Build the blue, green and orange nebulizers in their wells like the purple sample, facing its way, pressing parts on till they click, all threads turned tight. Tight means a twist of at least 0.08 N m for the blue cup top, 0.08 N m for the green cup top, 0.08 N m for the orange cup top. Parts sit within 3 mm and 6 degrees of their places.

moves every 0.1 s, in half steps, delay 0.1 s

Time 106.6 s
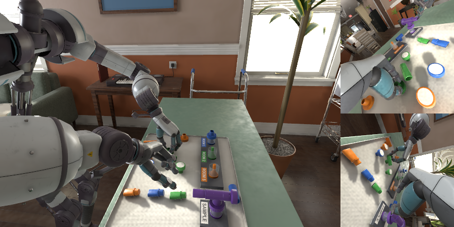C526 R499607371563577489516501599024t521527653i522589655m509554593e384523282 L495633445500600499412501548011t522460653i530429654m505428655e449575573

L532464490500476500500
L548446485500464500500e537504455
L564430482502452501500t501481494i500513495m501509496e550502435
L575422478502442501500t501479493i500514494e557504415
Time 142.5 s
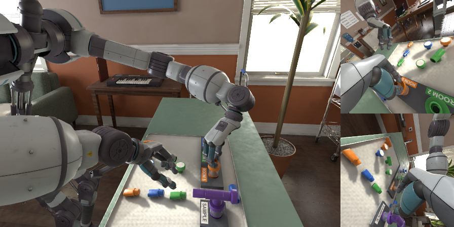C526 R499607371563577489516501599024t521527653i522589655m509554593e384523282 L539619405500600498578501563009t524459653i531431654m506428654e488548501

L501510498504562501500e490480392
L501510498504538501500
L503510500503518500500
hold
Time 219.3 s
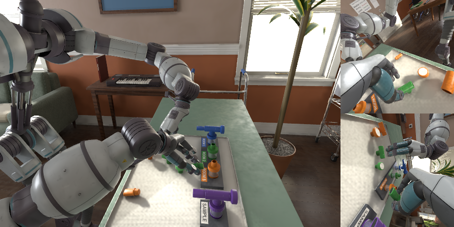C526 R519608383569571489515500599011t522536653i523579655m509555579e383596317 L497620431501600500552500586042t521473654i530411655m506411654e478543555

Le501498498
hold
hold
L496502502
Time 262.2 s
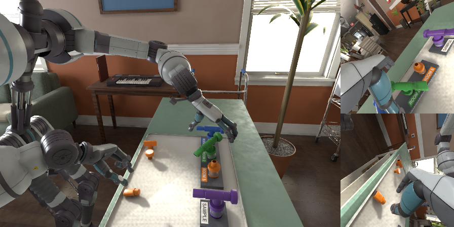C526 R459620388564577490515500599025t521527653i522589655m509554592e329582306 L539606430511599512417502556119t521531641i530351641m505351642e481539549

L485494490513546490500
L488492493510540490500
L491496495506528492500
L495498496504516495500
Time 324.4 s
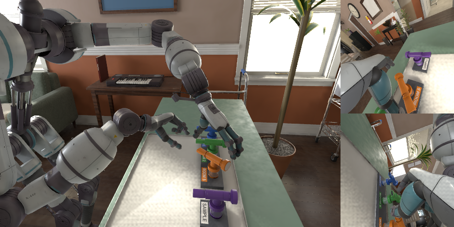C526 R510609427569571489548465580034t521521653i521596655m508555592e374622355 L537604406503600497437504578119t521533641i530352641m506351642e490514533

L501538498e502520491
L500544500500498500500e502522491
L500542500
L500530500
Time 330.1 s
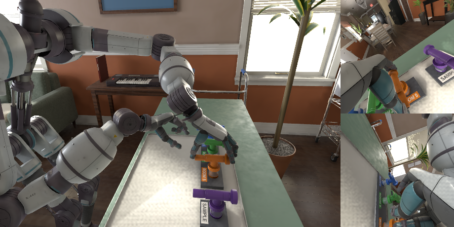C526 R510609427569571489548465580034t521521653i521596655m508555592e374622355 L538615404503600499402504520119t522518650i530372654m506374654e491530521

Li498532505m501516502
Lt498469504i498534505
Lt498468504i498534505m502518502
Lt499501499i499503500m502503499
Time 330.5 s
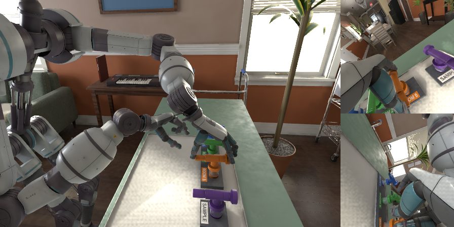C526 R510609427569571489548465580034t521521653i521596655m508555592e374622355 L538615404503600499402503520119t523517651i531372654m504373655e491530521

Lt498490503i498504500m502503499
Lt498486504i497506500m502503499
Lt499482505i497506501m502503500
Lt499480506i497507502m502504501
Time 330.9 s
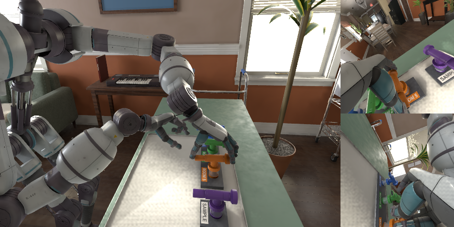C526 R510609427569571489548465580034t521521653i521596655m508555592e374622355 L538615404503600498402503520119t522519650i531372653m505373654e491530521

L503508503500504500500t499479506i498509503m502505501
L504508501501506498500t499477506i498510503m501506501
L503510503501506498500t499475506i498512503m501507501
L503510503500506500500t498473506i498513503m501508501
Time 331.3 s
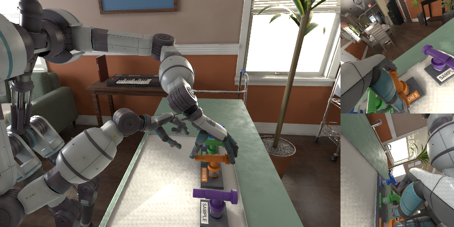C526 R510609427569571489548465580034t521521653i521596655m508555592e374622355 L537615403503600499403503523119t522518650i530370653m505372654e491530521

Lt498471506i498514503
Lt498470505i498515503m502509501
L503510503500500497500t499468505i497516503m502510501
Lt499467505i497517504m502511501
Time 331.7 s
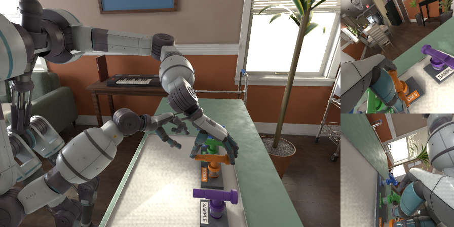C526 R510609427569571489548465580034t521521653i521596655m508555592e374622355 L537615403502600499403502525119t521517651i530370653m505372654e491530522

Lt500465505i497518504
Lt500463505i498519504m502512501
L503502500500500500500t500462506i498521505m502513502
Lt500461506i498522505m502514502
Lt500459506i497523505m502515501
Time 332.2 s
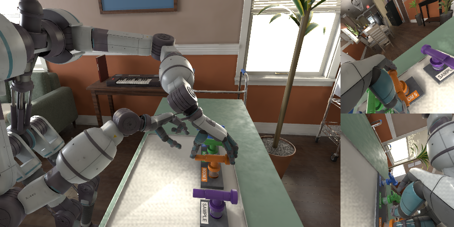C526 R510609427569571489548465580034t521521653i521596655m508555592e374622355 L537615403502600499403502525119t521516651i530370653m505372654e491530522

Lt500458506i497525505m502516501
Lt500457505i497525504
L500500500500500500500i498526504m502517500
Li498528504m502518500
Lt500458505i497529504
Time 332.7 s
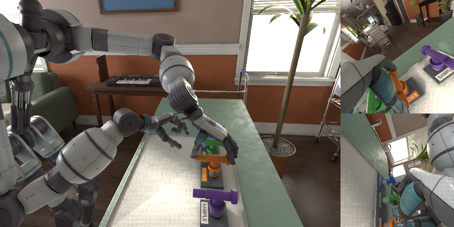C526 R510609427569571489548465580034t521521653i521596655m508555592e374622355 L537614403502600499403502525119t521516651i530370653m505372655e491530521

Li497530504m502519500
Lm502519500
Lt499465506i497526505m503513500
Lt499470504i497519503m503508499
Lt499476503i497514502m503502497
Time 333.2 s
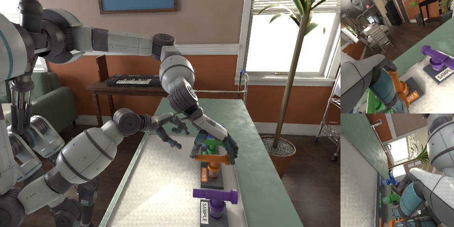C526 R510609427569571489548465580034t521521653i521596655m508555592e374622355 L537614403502600498403502525119t521517651i530371653m506373654e491530522

Lt498484501i497508499m503498495
Lt499488499i497505497m502495493
Lt498494497i497504497m502494493
Lt497500496i498504498m501493495
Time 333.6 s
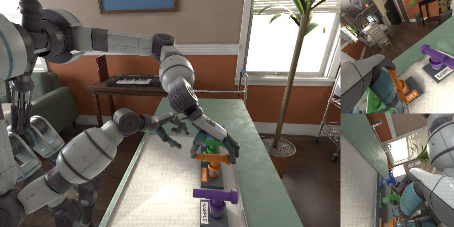C526 R510609427569571489548465580034t521521653i521596655m508555592e374622355 L536615403501600499403501525119t520512650i528366648m508366647e491530522

Lt500503496i499503499m500493497
Lt502503497i500501500m498494501
Lt499501499i501498500
Lt499501500i501496500m498498502
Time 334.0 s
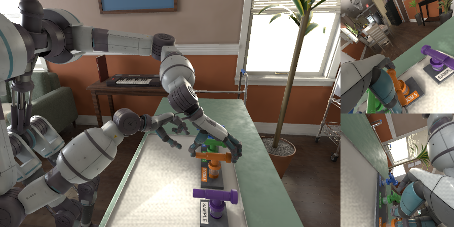C526 R510609427569571489548465580034t521521653i521596655m508555592e374622355 L537614403502600499403502525119t520516645i527366646m507357645e491529521

Lt498502500i502495500
Lt499508499i502494499
Lt499509499i502495499
Lt500508499
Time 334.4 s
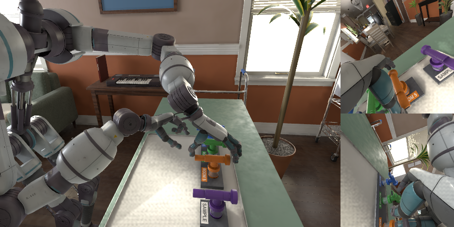C526 R510609427569571489548465580034t521521653i521596655m508555592e374622355 L537614403502600499403502525119t518521645i529359646m506356646e491530521

Lt503504499
L502496501
L505486504500500497500
L507464503
L510430500e505458507
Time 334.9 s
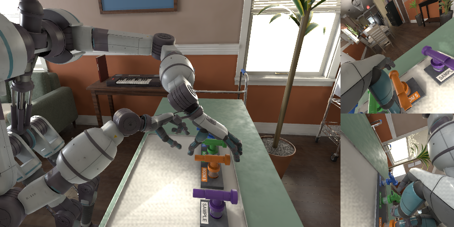C526 R510609427569571489548465580034t521521653i521596655m508555592e374622355 L538613403503600498403503525119t521527644i530357645m506356646e491529522

L510402498e506440505
L514388496e505436504
L513396497e502444504
L513416497e501454498
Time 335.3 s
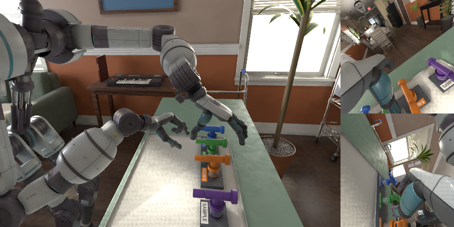C526 R510609427569571489548465580034t521521653i521596655m508555592e374623355 L540592403504600498403504525119t521527644i530357645m506356646e492519524

L510442498
L508464499
L506480499
hold
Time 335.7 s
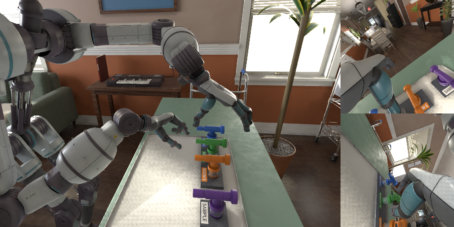C526 R510609427569571489548465580034t521521653i521596655m508555592e374622355 L542582403503600499403503525119t521527644i530357645m506356646e492512524

hold
hold
R492488501
R480472502
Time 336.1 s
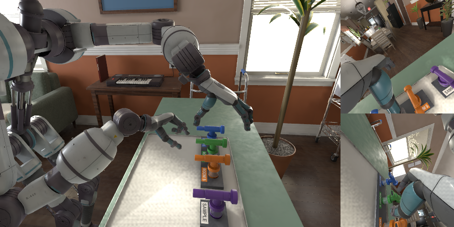C526 R510609427569571489548465580034t521521653i521596655m508555592e374622355 L542581403503600499403504525119t521527644i530357645m506356646e492511524

R462448505
R447428508
R440418510
R441422509
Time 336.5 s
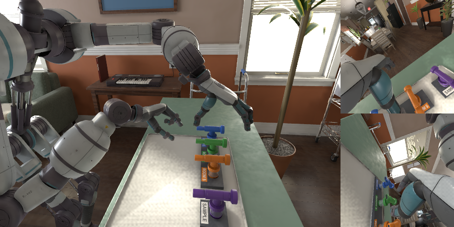C526 R501597429570571489548465581034t521521653i521596655m508555592e374622355 L542581403503600499403504525119t521527644i530357645m506356646e492511524

R455444507
R471468504
R487486503
L500500500
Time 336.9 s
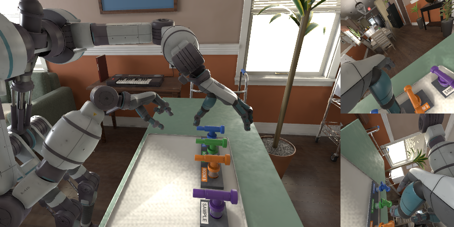C526 R492587430569571489548465581034t521521653i521596655m508555592e375622355 L542581403503600499403504525119t521527644i530357645m506356646e492511524

hold
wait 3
R500498500
hold
hold
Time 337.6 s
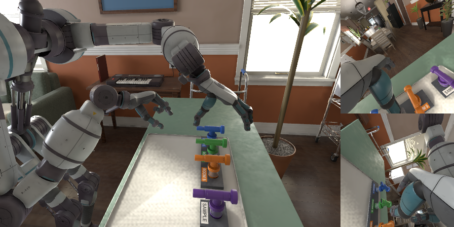C526 R492587430569571489548465581034t521521653i521596655m508555592e375622355 L542581403503600499403504525119t521527644i530357645m506356646e492511524

hold
hold
hold
hold
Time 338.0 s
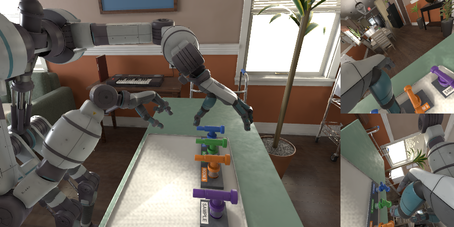C526 R492587430569571489548465581034t521521653i521596655m508555592e375622355 L542581403503600499403504525119t521527644i530357645m506356646e492511524

hold
hold
hold
hold
